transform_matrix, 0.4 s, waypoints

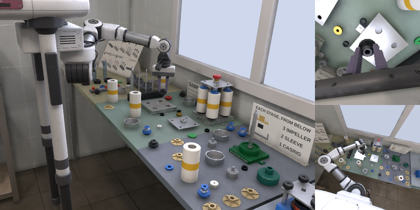R 689 89 131, 0 -1 -100, -81 59 -1, 25. Base. Camera -38 -1109 588, 47 80 -36, 87 -49 4
matrix: -0.588 -0.809 0.003 0.689 -0.809 0.588 -0.007 0.089 0.003 -0.007 -1.000 0.131; gripper: 0.025
base: 0.000 0.000 0.000

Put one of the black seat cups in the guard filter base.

matrix: -0.264 -0.965 0.006 0.732 -0.965 0.264 -0.003 0.186 0.001 -0.006 -1.000 0.098; gripper: 0.022
